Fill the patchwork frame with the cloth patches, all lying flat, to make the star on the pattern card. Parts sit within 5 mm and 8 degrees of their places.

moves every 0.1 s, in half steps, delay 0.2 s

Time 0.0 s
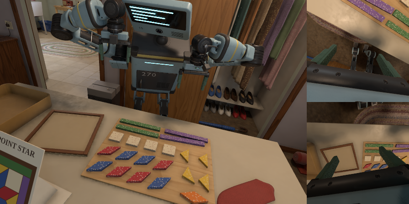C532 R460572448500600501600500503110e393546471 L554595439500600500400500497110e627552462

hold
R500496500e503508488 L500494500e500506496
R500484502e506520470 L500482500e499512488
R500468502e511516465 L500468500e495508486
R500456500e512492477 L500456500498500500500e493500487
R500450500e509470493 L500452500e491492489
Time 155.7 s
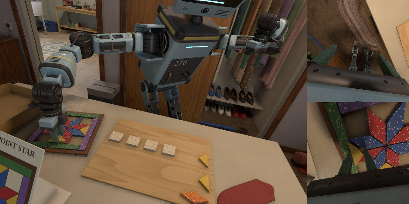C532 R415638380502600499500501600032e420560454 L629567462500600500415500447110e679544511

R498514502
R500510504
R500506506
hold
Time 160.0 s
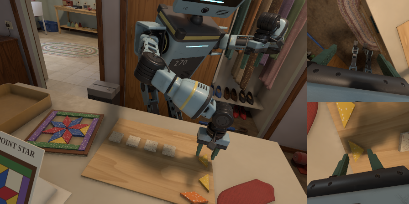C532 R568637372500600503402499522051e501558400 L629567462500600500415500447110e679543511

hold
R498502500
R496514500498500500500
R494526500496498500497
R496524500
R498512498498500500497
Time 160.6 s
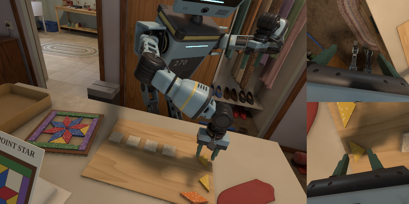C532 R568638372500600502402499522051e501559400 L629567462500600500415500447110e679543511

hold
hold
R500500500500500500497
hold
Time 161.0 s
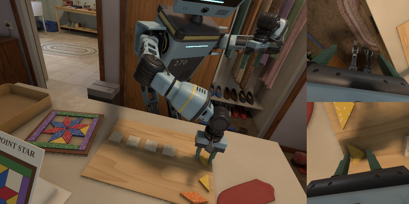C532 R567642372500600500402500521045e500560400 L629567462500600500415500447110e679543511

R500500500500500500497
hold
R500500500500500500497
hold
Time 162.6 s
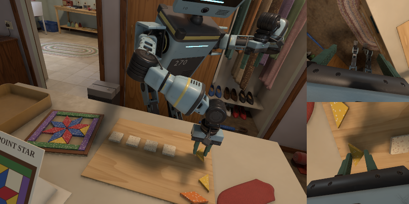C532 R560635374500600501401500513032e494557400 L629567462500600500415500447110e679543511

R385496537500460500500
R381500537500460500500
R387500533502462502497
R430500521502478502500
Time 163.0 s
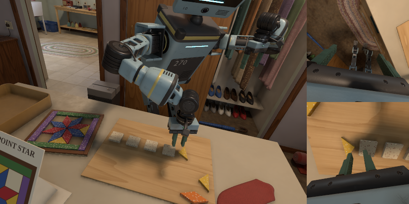C532 R536633382500600500401500485029e470553405 L629567462500600500415500447110e679543511

R479500506500492500497
R502500500
hold
hold
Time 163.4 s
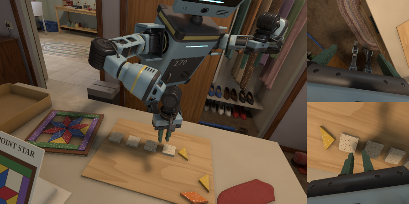C532 R524633385500600500404500471023e455554412 L629567462500600500415500447110e679543511

R502502498500488500540
R506504496500474500540
R510504495500462500540
R512506495500454500529
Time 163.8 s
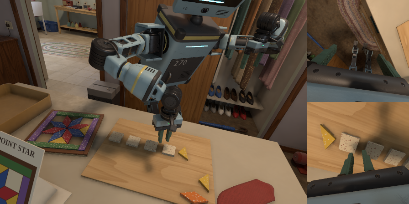C532 R525633385500600500406500465031e455554411 L629567462500600500415500447110e679543511

R512508495500448500500
R510508495502446502500
R513508493502444502500
R515508493500444500500e517496491
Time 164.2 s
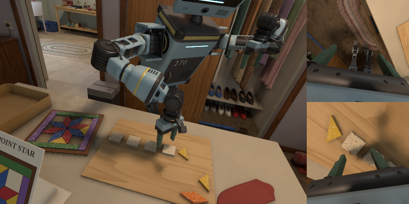C532 R527634384500600500424500435067e458554410 L629567462500600500415500447110e679543511

R513508493500446500500
R511508493500450500500
R510510495500458500500
R508508497500466500500
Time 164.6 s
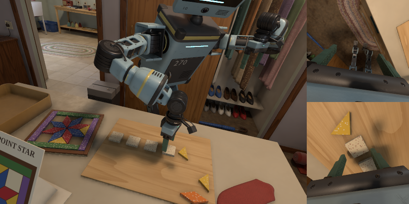C532 R530636383499600501456500410067e462554408 L629567462500600500415500447110e679543511

R504504496500478500500
R502502498500488500500
R502502500500494500500
hold
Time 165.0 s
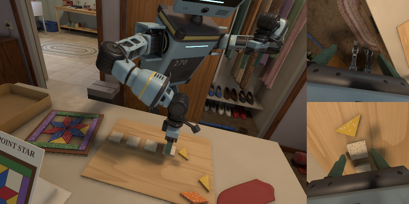C532 R531637382499600501476500403067e464555407 L629567462500600500415500447110e679543511

hold
hold
R500514498
R500526498500502500497
R502524498
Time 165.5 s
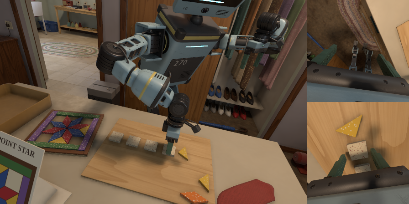C532 R531638382499600501478500402067e464555407 L629567462500600500415500447110e679543511

R502512498
R500504500500500498497
hold
hold
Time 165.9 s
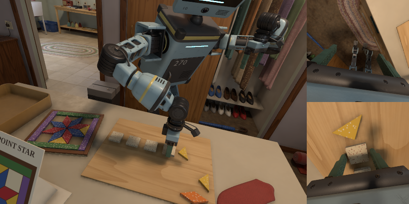C532 R532642381499600501478500403064e465557407 L629567462500600500415500447110e679543511

R500500500500500500497
hold
R500500500500500500497
hold
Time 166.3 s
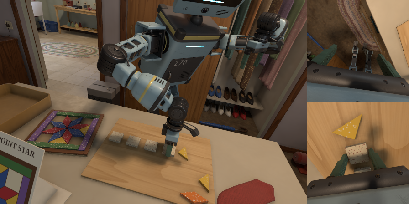C532 R532642382500600501478501403058e465557407 L629567462500600500415500447110e679543511

R500500500500500500497
hold
R500500500500500500497
hold
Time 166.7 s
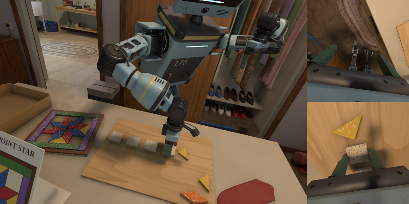C532 R532642382500600501478501403054e465557407 L629567462500600500415500447110e679543511

hold
R500482500
R496466500
R476464500500498500500
R450474502
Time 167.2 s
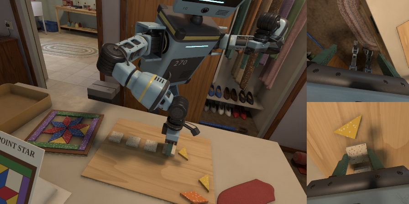C532 R532639381500600501478501403052e464557407 L629567462500600500415500447110e679543511

R422478502500496500500e437488535
R402480502500494500500
R387488503500492500500
R383496503500492502500
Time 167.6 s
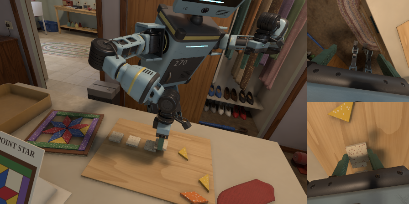C532 R519634382500600501480501402052e455554412 L629567462500600500415500447110e679543511

R381500503500492502500
R383500503500492500500
R381500505500494500500
R381500505500494502500
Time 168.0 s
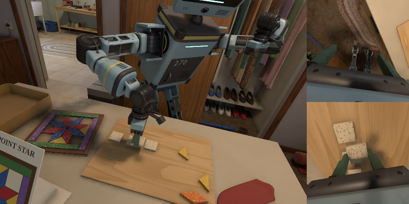C532 R494633382500600500486500401052e437555426 L629567462500600500415500447110e679543511

R381502503500492502500
R382500501500492500500e465512567
R381500503500492500500e471516564
R383502505500494500500e476514554
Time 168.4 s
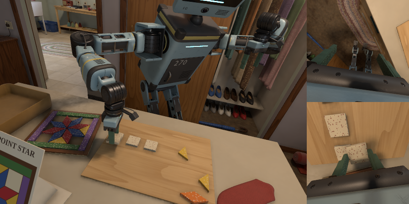C532 R469633383501600500492500400052e426556441 L629567462500600500415500447110e679543511

R387504505500494502500e482508545
R393510506502494502500
R411512503500494500500
R430516503500496500500
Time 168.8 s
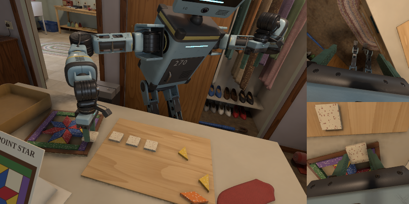C532 R444634383501600500497500400052e420559454 L629567462500600500415500447110e679543511

R454514500500496502500
R474510500
R488506499
hold
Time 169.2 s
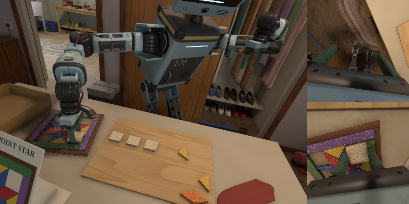C532 R431637383501600500500500400052e419559457 L629567462500600500415500447110e679543511

R500500500
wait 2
R502504500500500498500
R502510500
R502516500
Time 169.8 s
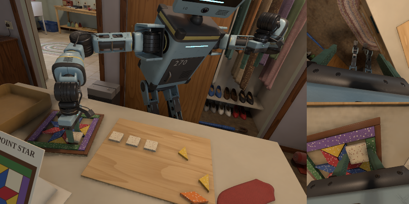C532 R430637383500600500500500400052e419559457 L629567462500600500415500447110e679543511

R502518500
R500512500
R500510500
hold
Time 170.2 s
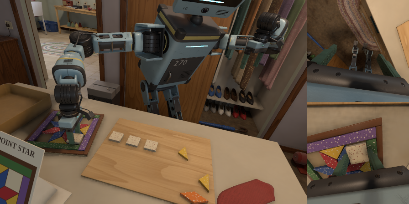C532 R431640383501600500500500400052e419559456 L629567462500600500415500447110e679543511

hold
hold
R502498500500500496500
R502492500501500490500
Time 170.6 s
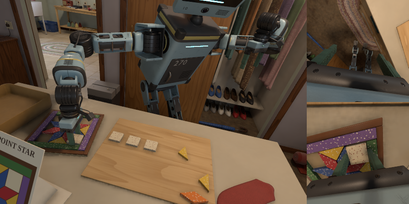C532 R431640383501600500500500400052e420559456 L629567462500600500415500447110e679543511

R502490500499502486500
R502492500499502482500e499514508
Re498508504
hold
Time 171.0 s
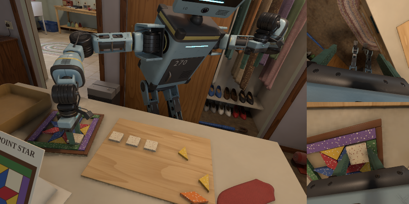C532 R431639383507600500499500400052e419559457 L629567462500600500415500447110e679543511

hold
R500498498500500498500
hold
hold
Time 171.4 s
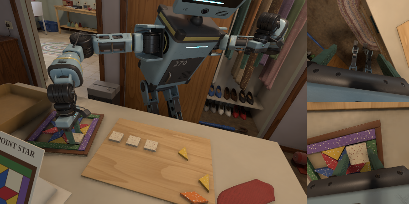C532 R431639383512599500499500400052e419560457 L629567462500600500415500447110e679544511

R500504500
R500508500500498502500
R500508500
R500506500
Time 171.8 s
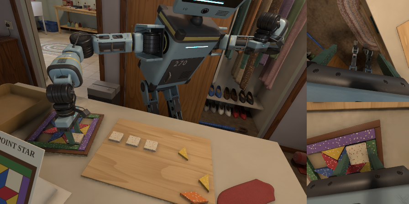C532 R431639383513599500499500400052e419560457 L629567462500600500415500447110e679544511

hold
hold
hold
R500502500500500500507
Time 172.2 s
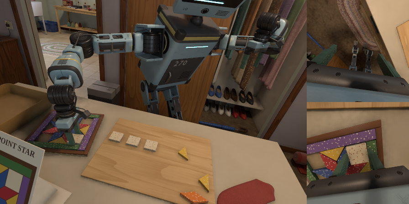C532 R431640383512599500500500400052e419560456 L629567462500600500415500447110e679544511

hold
R500502500
hold
hold
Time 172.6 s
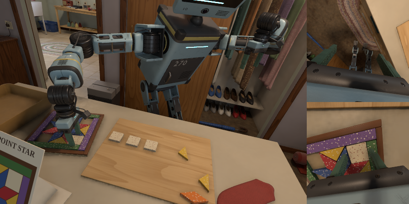C532 R431641383512599500500500400059e419560456 L629567462500600500415500447110e679544511

hold
R500482500
R504466500500502500497
R524470500500510500500
R550482498500520502497e502502502
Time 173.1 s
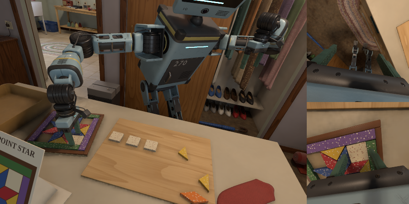C532 R431638383512599500500500400059e419560457 L629567462500600500415500447110e679544511

R579486494500530502500e503502492
R599488492500538502497e505496482
R613494493500544502500e510492469
R619498491500546502500e518494455
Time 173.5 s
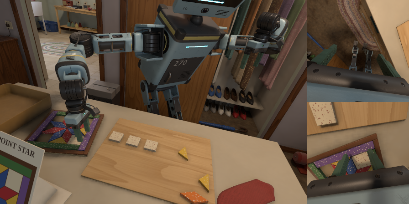C532 R444634383511599498483500401050e419560457 L629567462500600500415500447110e679543511

R621500491500546502500e524494444
R619500493502546502500
R619500493502546502500
R621500493502546502500
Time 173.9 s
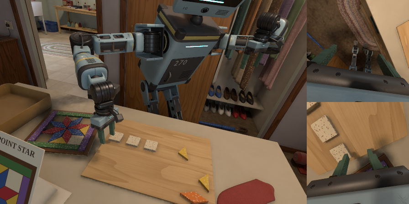C532 R469633381507600496452500412050e423559448 L629567462500600500415500447110e679543511

R621500493500546502500
R621500493502548502500
R621500495502548500500
R619498495502546500500e582488424
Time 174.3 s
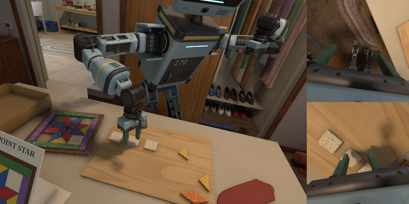C532 R494633380503600496425499434050e433556431 L629567462500600500415500447110e679543511

R619500495502546500500e590486429
R619500493502546500500
R617504495502544500500
R609508496502542500500
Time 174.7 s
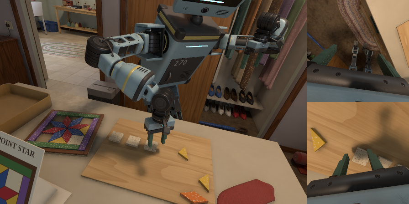C532 R520633379500600497407499463050e451553414 L629567462500600500415500447110e679543511

R591514497502536500500
R570516497502528500500
R546514500500518500500e547502486
R526510500500510500500
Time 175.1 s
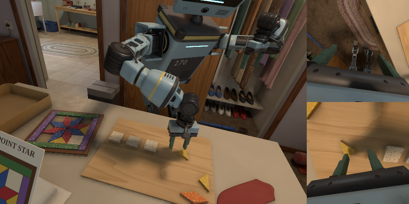C532 R541635379499600499400499491050e471554404 L629567462500600500415500447110e679543511

R510506499
hold
R500500500
hold
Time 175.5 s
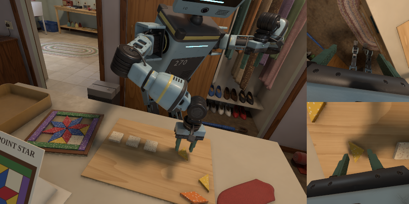C532 R546637379498600499400498498050e479555402 L629567462500600500415500447110e679543511

R500502500500500498500
R500516500
R498528502502498496497
R498522502502498496496
R498510500
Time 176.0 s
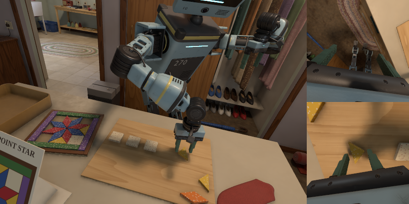C532 R546640379499600500400499497050e478556402 L629567462500600500415500447110e679543511

hold
hold
R500500500500500500497
hold
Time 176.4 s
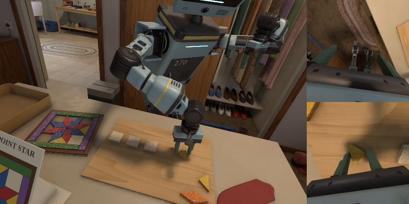C532 R546642379501600501400501497046e478557402 L629567462500600500415500447110e679543511

R500500500500500500497
hold
R500500500500500500497
hold
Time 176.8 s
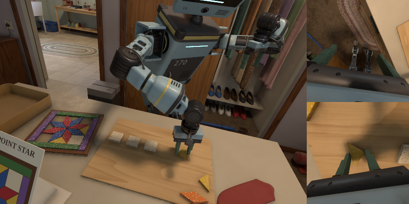C532 R546642379501600501400501497040e478557402 L629567462500600500415500447110e679543511

R500500500500500500497
hold
hold
hold
